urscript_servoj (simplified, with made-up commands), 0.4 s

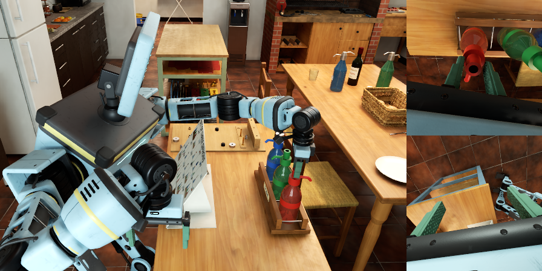R joints 132 57 -73 110 110 -115 -51, 421 -298 358, 0 -1 -100, -94 -34 0, 110. L joints 124 23 -86 47 90 -99 -143, 667 255 250, 1 0 -100, -21 98 0, 34. Torso joints 410. Base. Camera 699 -749 941, -31 80 -50, 93 37 2
right: servoj([2.3076, 1.0017, -1.2696, 1.9281, 1.9224, -2.0152, -0.8936])
right: rq_move(0)
left: servoj([2.1611, 0.3988, -1.5049, 0.8227, 1.5776, -1.7345, -2.5015])
left: rq_move(176)
set_torso([0.410])
set_base([0.000, 0.000, 0.0000])

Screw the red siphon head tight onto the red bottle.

right: servoj([2.3045, 1.0029, -1.2709, 1.9297, 1.9205, -2.0125, -0.8945])
left: servoj([2.1495, 0.3984, -1.4806, 0.8226, 1.5603, -1.7405, -1.6547])
set_torso([0.412])
